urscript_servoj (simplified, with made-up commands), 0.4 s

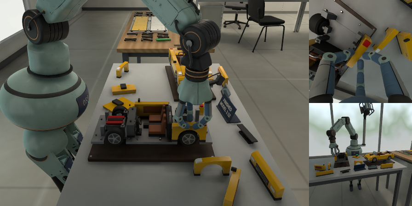R joints 34 43 79 7 56 48, 484 -319 131, -1 6 -100, 6 -100 -6, 20, tips 0 -25 146, 9 9 145, -13 8 143. Torso joints 303. Base. Camera 390 -942 550, -2 87 -49, 100 2 0
servoj([0.5971, 0.7451, 1.3746, 0.1284, 0.9827, 0.8406])
rq_move(220)
set_thumb([0.000, -0.025, 0.146])
set_index([0.009, 0.009, 0.145])
set_middle([-0.013, 0.008, 0.143])
set_torso([0.303])
set_base([0.000, 0.000, 0.0000])

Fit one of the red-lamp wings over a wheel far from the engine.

servoj([0.5334, 0.6931, 1.3964, 0.1275, 0.9991, 0.7905])
rq_move(199)
set_thumb([0.000, -0.028, 0.146])
set_index([0.022, 0.014, 0.145])
set_middle([-0.022, 0.013, 0.145])
set_base([0.000, 0.000, 0.0002])
